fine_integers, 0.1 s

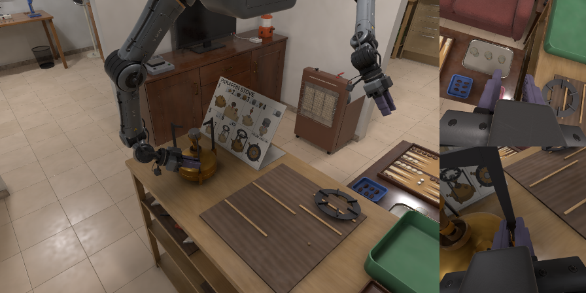R -1 -271 113, 40 82 -42, 90 -44 0, 11. L 414 303 311, 64 6 -77, 10 -99 0, 34. Base. Camera 769 -763 854, -63 50 -59, 63 77 -2
-90,-27148,11265,-19061,-11915,-12209,1143,41385,30280,31137,-29230,-1497,-10574,3444,0,0,0

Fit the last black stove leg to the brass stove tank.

-89,-27146,11266,-19068,-11916,-12193,3265,41385,30273,31137,-29231,-1495,-10574,5844,-4,11,-2
